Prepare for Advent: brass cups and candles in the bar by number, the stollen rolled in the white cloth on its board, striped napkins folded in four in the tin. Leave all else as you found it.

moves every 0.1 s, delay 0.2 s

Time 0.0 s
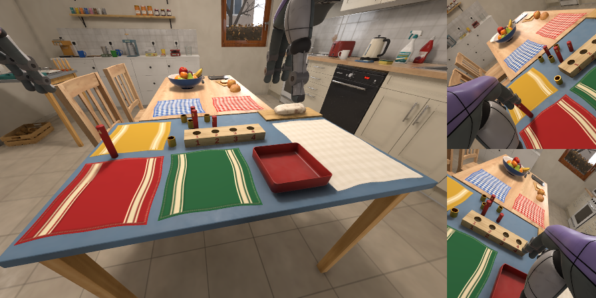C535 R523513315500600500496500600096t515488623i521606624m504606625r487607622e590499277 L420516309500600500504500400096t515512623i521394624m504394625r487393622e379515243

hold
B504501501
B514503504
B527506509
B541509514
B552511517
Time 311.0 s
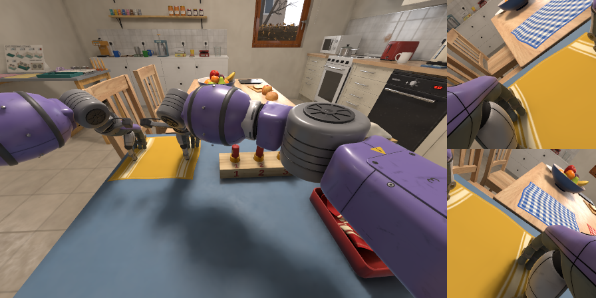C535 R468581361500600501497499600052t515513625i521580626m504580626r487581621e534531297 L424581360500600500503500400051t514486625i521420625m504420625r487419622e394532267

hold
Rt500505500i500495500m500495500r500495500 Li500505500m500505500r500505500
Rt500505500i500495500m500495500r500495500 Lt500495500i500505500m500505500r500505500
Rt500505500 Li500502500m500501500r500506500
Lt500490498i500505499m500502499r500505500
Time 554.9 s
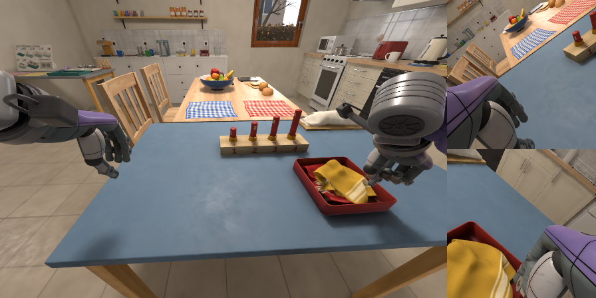C535 R589573312499600500598500522000t521544580i517548625m506544575r490540566e619527254 L449553308499600509505509401025t515473624i521433625m504433625r488433622e382523250

R503502499
R502501500
hold
hold
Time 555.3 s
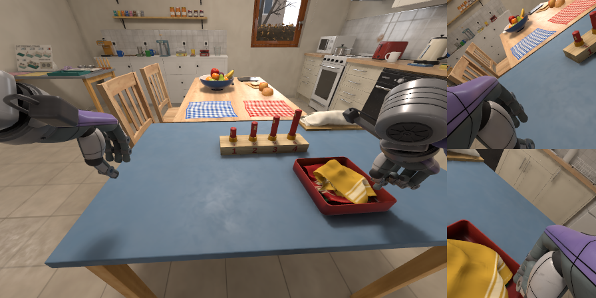C535 R591574312499600500598500522000t521544580i517548625m506544575r490540566e619528253 L449553308499600509505509401025t515473624i521433625m504433625r488433622e382523250

hold
R501505499
R502510498
R503513497
R501512498
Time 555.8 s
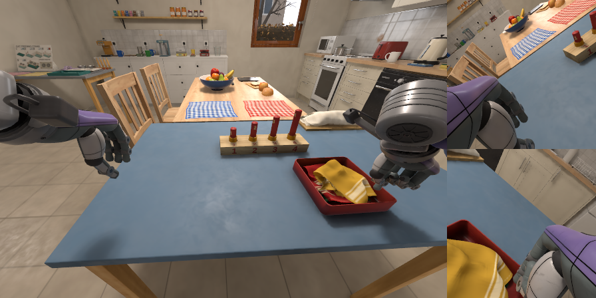C535 R592576312500600500598500522000t521544580i517548625m506544575r490540566e620529252 L449553308499600509505509401025t515473624i521433625m504433625r488433622e382523250

R500510499
R498508500
R495505502
R491502504
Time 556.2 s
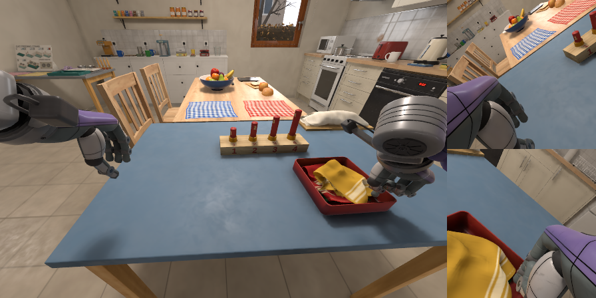C535 R592580311500600501598500522000t521544580i517548625m506544575r490540566e620530252 L449553308499600509505509401025t515473624i521433625m504433625r488433622e382523250

R489499505
R489498505
R489499505
R489499505
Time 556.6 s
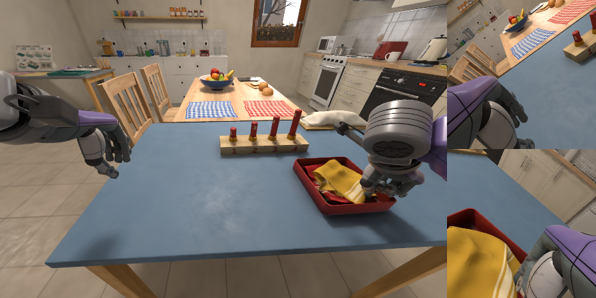C535 R588581312500600500598500522000t521544580i517548625m506544575r490540566e618529256 L449553308499600509505509401025t515473624i521433625m504433625r488433622e382523250

R490499505
R492499504
hold
R498500501
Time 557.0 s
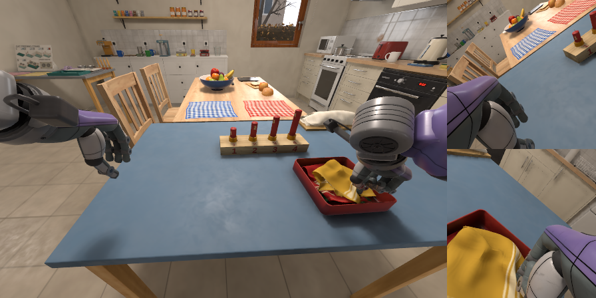C535 R584580314500600500598500522000t521544580i517548625m506544575r490540566e616528260 L449553308499600509505509401025t515473624i521433625m504433625r488433622e382523250

hold
hold
R502497499
R503494499
R503490498500501500500e501495498
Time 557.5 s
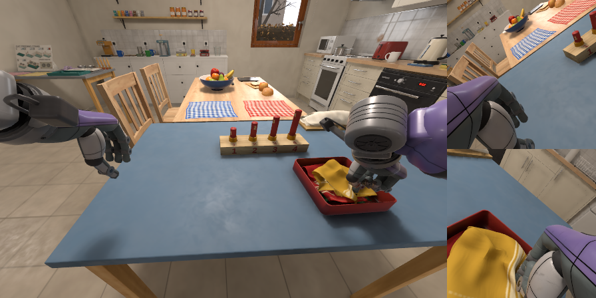C535 R583580315500600500598500522000t521544580i517548625m506544575r490540566e616528260 L449553308499600509505509401025t515473624i521433625m504433625r488433622e382523250

R501486498500502500500e499493498
R497483497500503500500e497491502
R492485495e495488504
R488488493500502500500e494483504
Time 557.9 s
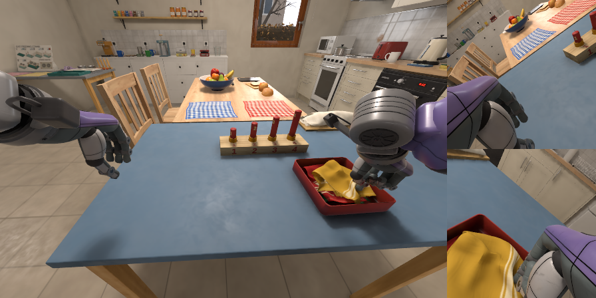C535 R584576314500600501598500520000t521544580i517548625m506544575r490540566e616527260 L449554308499600509505509401025t515473624i521433625m504433625r488433622e382524250

R488491491500503500500e494484504
R491496493e494488504
R495499495499502500500
R497500498
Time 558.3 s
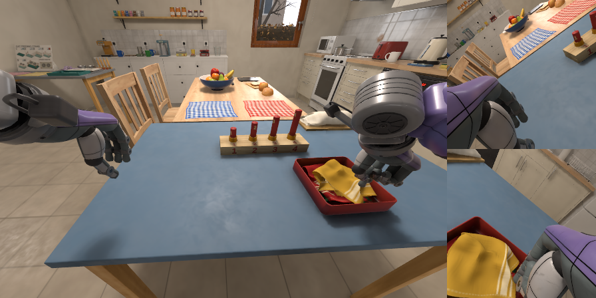C535 R580571311500600501599500516000t521544580i517548625m506544575r490540566e614520261 L449553308499600509505509401025t515473624i521433625m504433625r488433622e382523250

R499500499500501500500
R500500500
hold
hold
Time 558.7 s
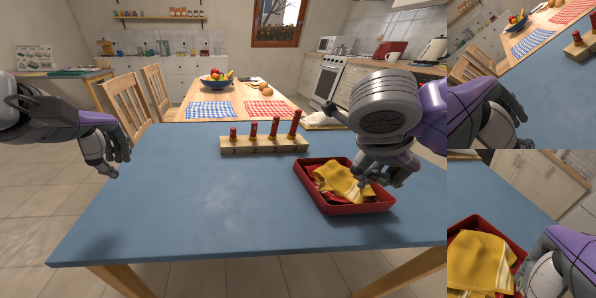C535 R579571310500600500599500515000t521544580i517548625m506544575r490540566e613519262 L449553308499600509505509401025t515473624i521433625m504433625r488433622e382523250

Rt500500508i499509502
Rt498492529i497527504
Rt496467542i498544502
Rt495449533i499544498
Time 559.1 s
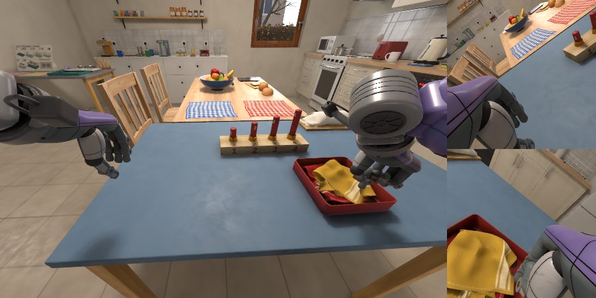C535 R579571310500600500599500515000t521544591i516558627m506544575r490540566e613519261 L449553308499600509505509401025t515473624i521433625m504433625r488433622e382523250

Rt497455515i501532495
Rt498473500
Rt499489498
Ri500503499
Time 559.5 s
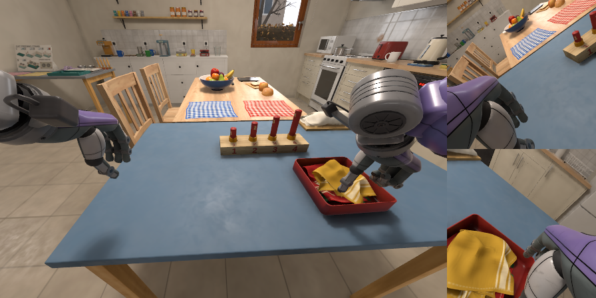C535 R579571310500600500599500515065t516492624i515603625m506544575r490540566e613520261 L449553308499600509505509401025t515473624i521433625m504433625r488433622e382523250

hold
hold
R501500500500502500500t500502501i499498501
R502501501500503500500t500507501i499492501
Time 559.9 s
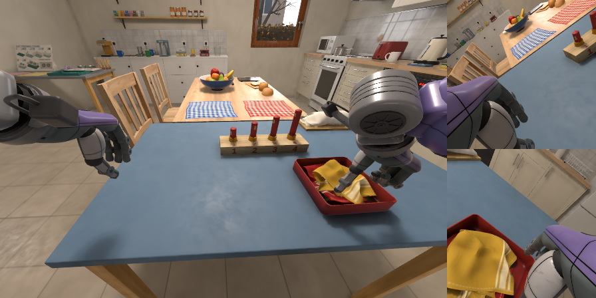C535 R579571310500600500599500515071t515488623i515605624m506544575r490540566e613520261 L449553308499600509505509401025t515473624i521433625m504433625r488433622e382523250

R502502501500503500500t500512501i500489501
R502503500t500514501i500487501
R502503500i500487500
R503502500i500488500
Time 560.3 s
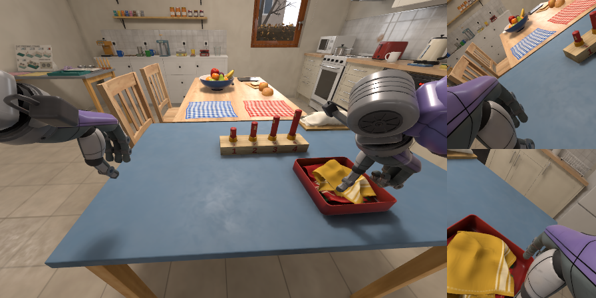C535 R580572310500600500599500511054t515499626i515593625m506544575r490540566e613520262 L449553308499600509505509401025t515473624i521433625m504433625r488433622e382523250

R503502500t500503498i500489500
R503503500t500508499i500490500
R502504501t500510500i500495500
R502504501t500511500i500496500
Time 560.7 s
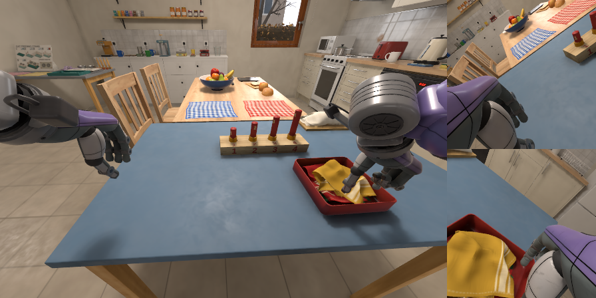C535 R581573310500600500599500511039t515507624i515578626m506543575r490540566e614521261 L449553308499600509505509401025t515473624i521433625m504433625r488433622e382523250

R502504500t500501500i500496500m500500499
R503504500t500504500i501491499m500500498r500500498
R503503500t500502500i500499500m500501500r500500501
R502503501t500505500i500502500m500500501r500500501
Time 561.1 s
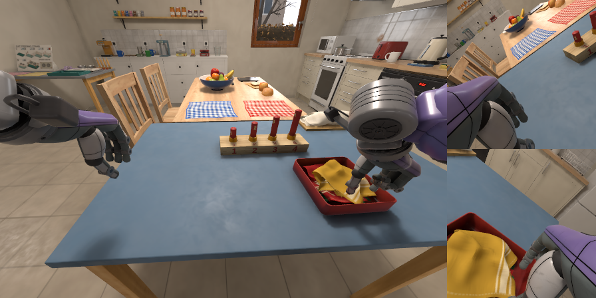C535 R582574311500600500599500511028t515514624i515572625m506543574r490540565e614521261 L449553308499600509505509401025t515473624i521433625m504433625r488433622e382523250

R502504501
R502504500
R502505500
R501506500
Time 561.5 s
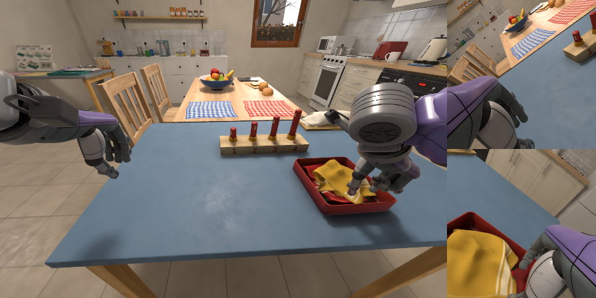C535 R583576311500600500599500511025t515519624i515574625m506543574r490540566e615522260 L449553308499600509505509401025t515473624i521433625m504433625r488433622e382523250

R500507500
R500508500
R500509500
R500509500
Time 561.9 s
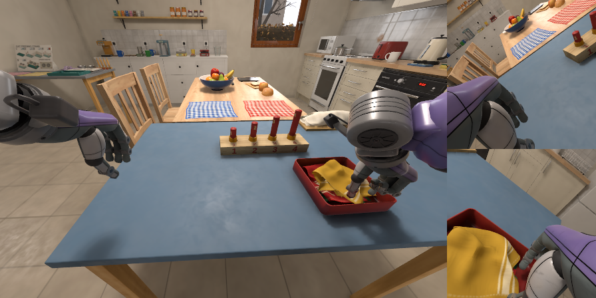C535 R583579311500600500599500511024t515519624i515574625m506543574r490540566e615523260 L449553308499600509505509401025t515473624i521433625m504433625r488433622e382523250

R500507500e500499500
R500506500
R500503500
R500502500
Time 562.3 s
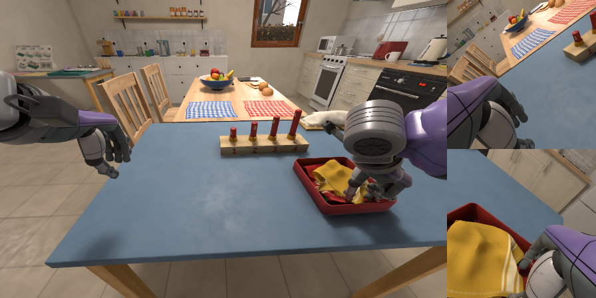C535 R583582311500600500599500511024t515519624i515574625m506543574r490540566e615524261 L449553308499600509505509401025t515473624i521433625m504433625r488433622e382523250

R500501500
hold
hold
hold
R499500500t500505500i500495500
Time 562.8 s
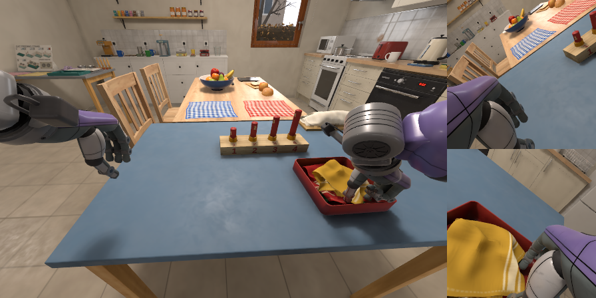C535 R583582311500600500599500511024t515519624i515574625m506543574r490540566e615524261 L449553308499600509505509401025t515473624i521433625m504433625r488433622e382523250

hold
R498499500t500505500i500495500
R498499500t500504500i500495500
R498500500t500504500i500495500
R498500500t500505500i500495500
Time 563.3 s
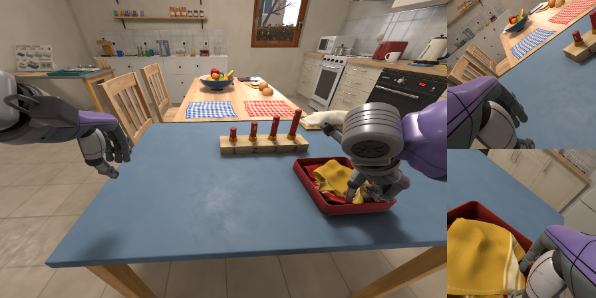C535 R582582311500600500599500511016t515525625i515568625m506543574r490540566e614524261 L449553308499600509505509401025t515473624i521433625m504433625r488433622e382523250

R498500500t500505500i500495500
R498499499t500505500i500495500
R498500499t500505500i500495500
R498500500t500505500i501494500
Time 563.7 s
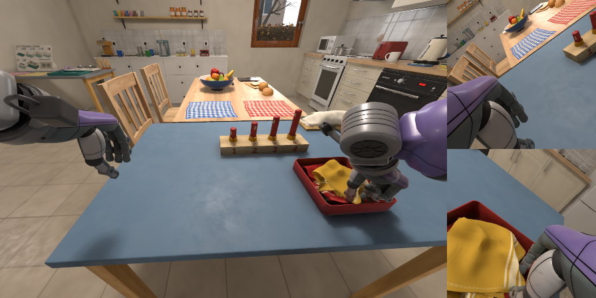C535 R582582311500600500599500511007t515530625i516562626m506543574r490540566e614523262 L449553308499600509505509401025t515473624i521433625m504433625r488433622e382523250

R498500500t500505500i501494500
R498499500t500505500i501494500
R498500500t499505500i500494500
R498500500t499505500i500494499
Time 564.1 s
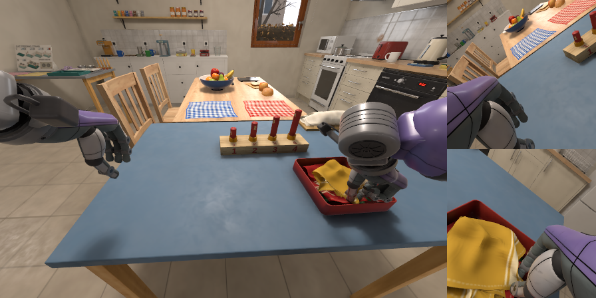C535 R581582311500600500599500511000t515536625i517556626m506543574r490540566e614523262 L449553308499600509505509401025t515473624i521433625m504433625r488433622e382523250

Rt500506500i501494499
Rt500507499i501494498
Rt500508499
Rt501507497i501494498
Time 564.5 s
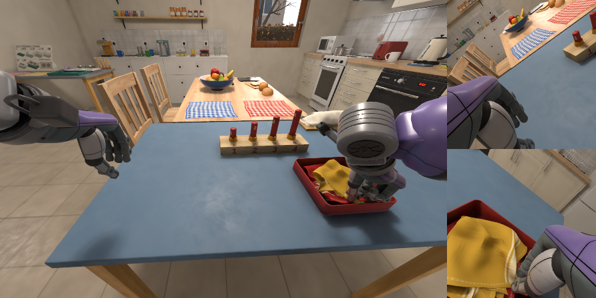C535 R580582311500600500599500511000t515538626i517553626m506543574r490540566e613523263 L449553308499600509505509401025t515473624i521433625m504433625r488433622e382523250

Rt501514495i502489496m500500498r500500498
Rt502519493i503484494m500500497r500500497
Rt501521493m500500497
Ri501485494m500500497r500500497
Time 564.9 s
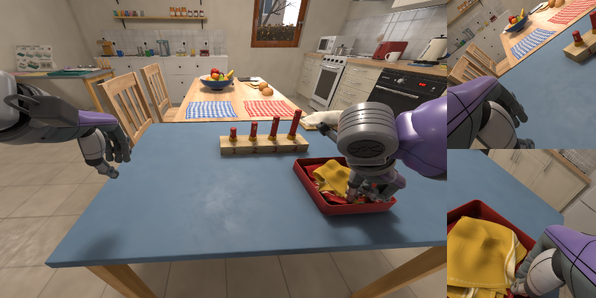C535 R580582311500600500599500511000t516536626i518551625m506543573r490540565e613523263 L449553308499600509505509401025t515473624i521433625m504433625r488433622e382523250

Rm500500497r500500497
Rm500500497
Rt503520494m500500497r500500497
Rm500500497
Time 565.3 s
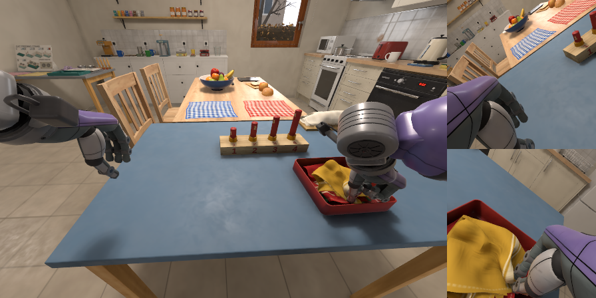C535 R580582311500600500599500511000t511539625i522548625m506543569r490540561e613523263 L449553308499600509505509401025t515473624i521433625m504433625r488433622e382523250

Rm500500497r500501497
Rm500500497r500501497
hold
Rt507516495m500501498r500501498
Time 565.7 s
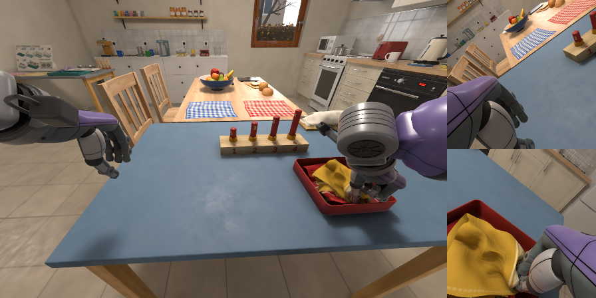C535 R580582311500600500599500511000t509542624i522548625m506544565r490541558e613523263 L449553308499600509505509401025t515473624i521433625m504433625r488433622e382523250

R500498501
R499495502m500501499r500502499
R498492503
R498491504
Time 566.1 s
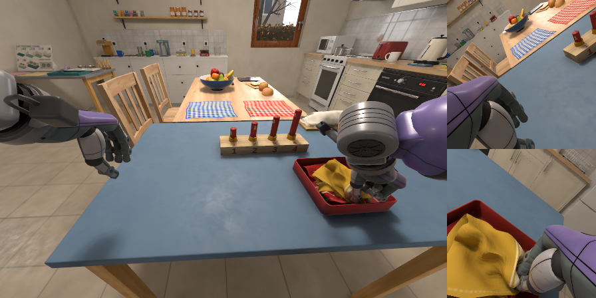C535 R580581311500600500599500511000t508543624i522547625m506545563r490543556e613523263 L449553308499600509505509401025t515473624i521433625m504433625r488433622e382523250

R496492506
R494493508
R493496508
R493498508
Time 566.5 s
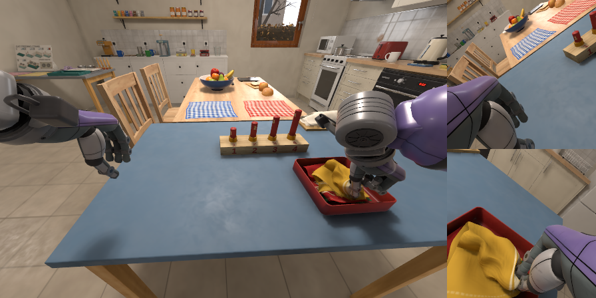C535 R579578313500600500599500511000t508544624i522547624m506545563r490544555e612521265 L449553308499600509505509401025t515473624i521433625m504433625r488433622e382523250

R494499508
R494500507
R496500505
R498500502i498489495
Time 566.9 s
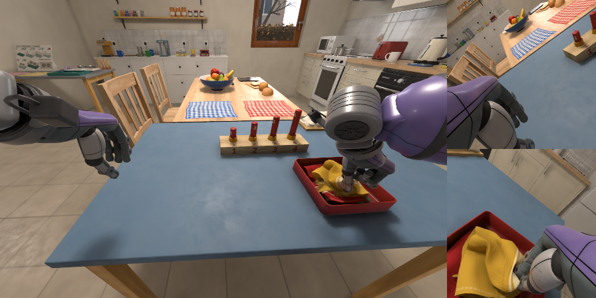C535 R576577316500600500599500511000t507544624i522546624m506545563r490544555e609520268 L449553308499600509505509401025t515473624i521433625m504433625r488433622e382523250

hold
hold
hold
hold
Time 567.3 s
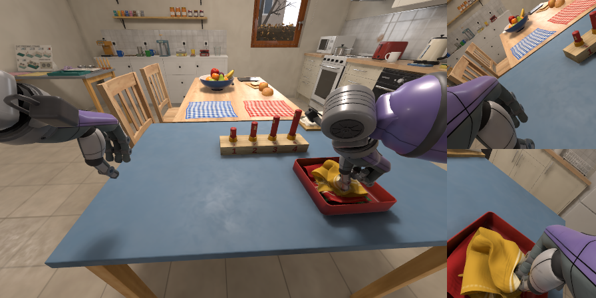C535 R575577317500600500599500511000t505544624i519547624m506545563r490544555e609520268 L449553308499600509505509401025t515473624i521433625m504433625r488433622e382523250

R499501499t510513496i500489495r500499501
R497503499t510503499i499499499m500500502r500498503
R496504498t508487501i496515502m500499508r500499506
R495504498t507481502i494527503m500499510r500498508
R495503497t511474502i496528502m500499508r500498507
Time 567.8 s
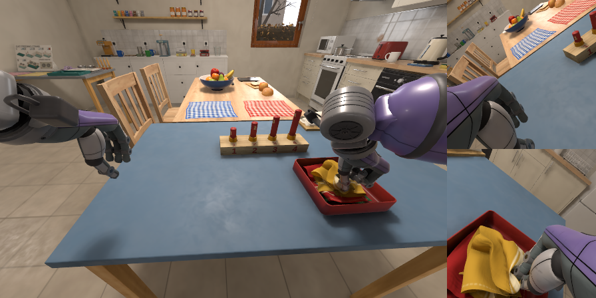C535 R574578317500600500599500511000t505546622i520545623m506544566r490542558e608520269 L449553308499600509505509401025t515473624i521433625m504433625r488433622e382523250

R495502497i497517499m500500504
R496500498t501493500i498505500r500500502
R497500499i499500500r500500501
R498499499t499501500
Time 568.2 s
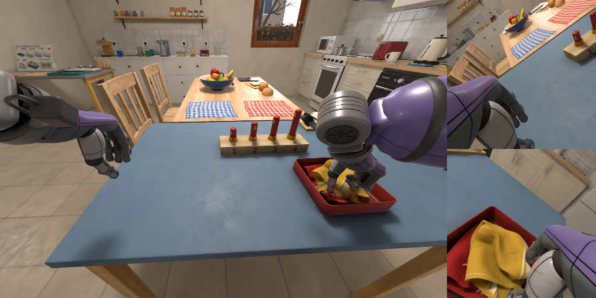C535 R573579315500600500599500511022t516521624i515573625m506544574r490540565e608520270 L449553308499600509505509401025t515473624i521433625m504433625r488433622e382523250

R498498498
R499494498e499495499
R500491499e500494498
R501487499e500493497
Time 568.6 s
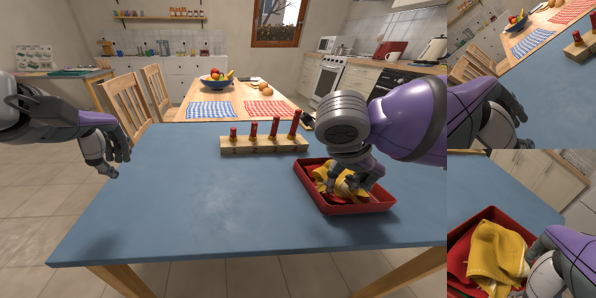C535 R572578315500600501599500511021t515522624i515572625m506544574r490540566e607520270 L449553308499600509505509401025t515473624i521433625m504433625r488433622e382523250

R502485498
R503485497
R504486497
R503491498
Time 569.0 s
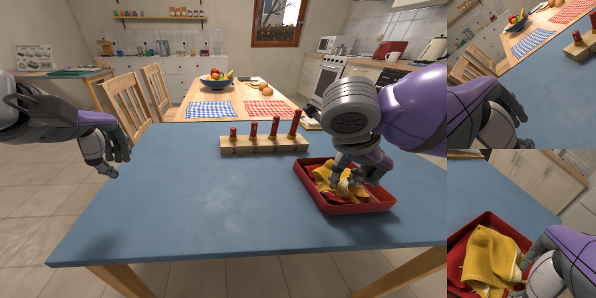C535 R573572314500600501599500511021t515522624i515572625m506544574r490540566e608517268 L449553308499600509505509401025t515473624i521433625m504433625r488433622e382523250

hold
hold
hold
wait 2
Ri500501500
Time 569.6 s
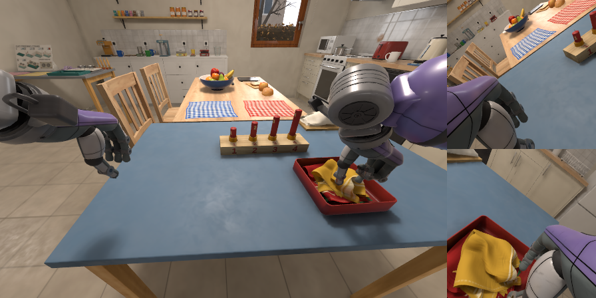C535 R573570313500600500599500511021t515522624i515572625m506544574r490540566e608517267 L449553308499600509505509401025t515473624i521433625m504433625r488433622e382523250

Rt500494501i501508501m499500508
Rt500482502i503518502m499508528
Rt500474501i506526500m498534546
Rt500473498i507524498m501557541
Rt500482497i504513498m501554522
Ri503507498m501528503
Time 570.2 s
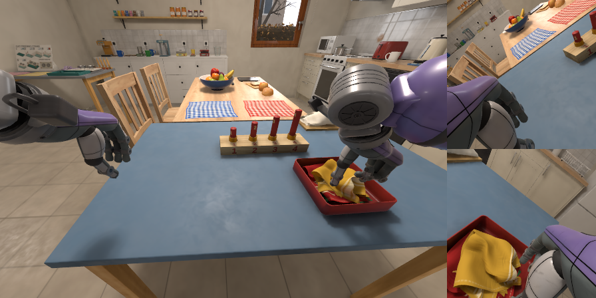C535 R573570313500600500599500511063t515501626i519595627m505562614r490540566e608517267 L449553308499600509505509401025t515473624i521433625m504433625r488433622e382523250

Rm501512499
hold
hold
hold
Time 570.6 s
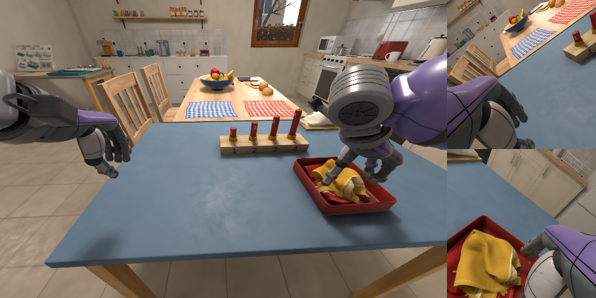C535 R573570313500600500599500511096t515488623i523603625m506605625r490540566e608517267 L449553308499600509505509401025t515473624i521433625m504433625r488433622e382523250

R501500499t500508501i500498500m500497500
R503501499t500514501i500493500m500491500
R504501499t500516501i500490500m500488500
R505502499t500514500m500488500
R505501499t500514500i501491499m500488500
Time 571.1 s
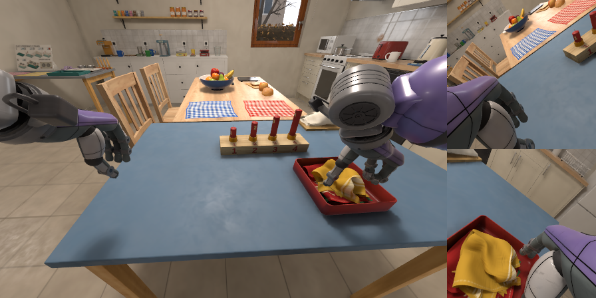C535 R574570313500600500599500511085t515498624i523597626m507600625r490540566e609517267 L449553308499600509505509401025t515473624i521433625m504433625r488433622e382523250

R504501499t500514500i500489500m500488500
R504501498t500513500i500489500m500488500
R504502498t500511500i500488500m500488500
R505502499t500503500i500488500m500488500
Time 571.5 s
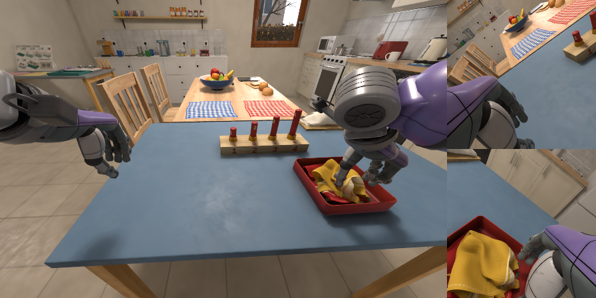C535 R576570313500600500599500511054t515515624i524584626m506585625r490540566e610518265 L449553308499600509505509401025t515473624i521433625m504433625r488433622e382523250

R504501499t500501500i500495500m500495500
R504501499t500501500i500495500m500495500
R504501499t500502500m500497500
R504502499i500497499m500497499
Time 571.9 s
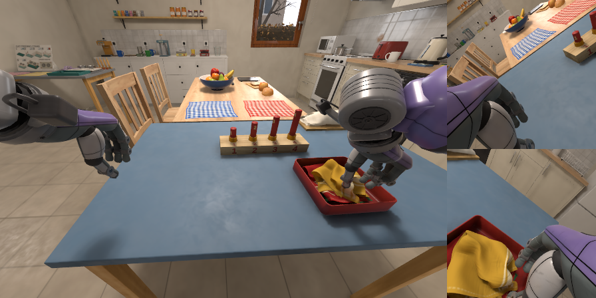C535 R578571312500600500599500511036t515521624i524573626m506573625r490540566e612519264 L449553308499600509505509401025t515473624i521433625m504433625r488433622e382523250

R504502498i500499500m500499500
R505502498t500502500i500498500m500499500
R505502499t500507499i500496500m500497500r500500498
R504503499t500501500i501500500m500499500r500500501
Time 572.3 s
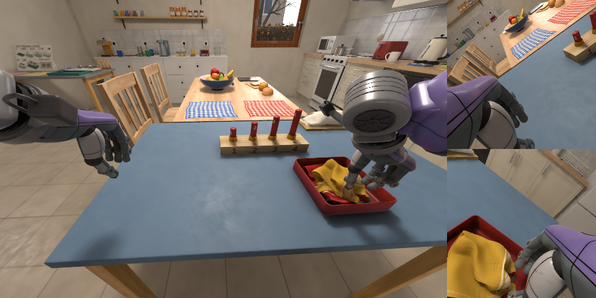C535 R579572312500600500599500511032t515523624i524570625m506570625r490540566e613519262 L449553308499600509505509401025t515473624i521433625m504433625r488433622e382523250

R503504499t500499500i500502500m500501500r500500501
R502504499r500500501
R501505500
R501505500
